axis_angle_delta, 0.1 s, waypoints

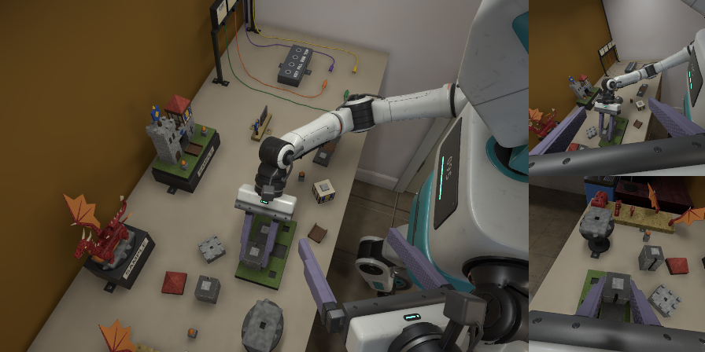R 465 175 896, -1 66 -75, 100 2 0, 44. L 293 221 1223, 46 -75 -47, -88 -47 -11, 128. Base. Camera 349 447 1715, 17 -51 -84, -95 -32 0

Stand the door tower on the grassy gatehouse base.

right position: 0.0 0.0 -1.0; rotation: -0.90 -0.43 -0.02 0.9; gripper: 3.4
left position: 0.1 0.1 -0.1; rotation: -0.34 0.94 0.01 0.1
base: 0.0 0.0 0.0
